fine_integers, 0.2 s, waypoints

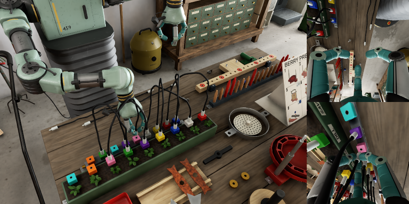R 584 38 92, 28 5 -96, -62 77 -14, 7, tips 0 -12 144, 10 6 144, -10 7 144. L 415 310 331, 0 0 -100, -81 -58 0, 42, tips 0 29 133, 25 -14 133, -25 -14 133. Base. Camera 1106 -185 802, -62 36 -70, 51 86 0
58356,3844,9184,-9758,26851,-767,742,0,-1201,14438,984,592,14434,-955,663,14415,41496,31030,33067,27922,-14373,-34,4174,0,2886,13258,2503,-1443,13298,-2510,-1424,13264,0,0,0

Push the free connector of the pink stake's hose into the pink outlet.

58272,3814,8629,-9808,26977,-761,2542,0,1380,12739,-2132,-1211,11722,2107,-1193,11717,41499,31028,33066,27923,-14373,-33,4223,0,2879,13298,2517,-1441,13291,-2529,-1388,13257,-1,-19,-3
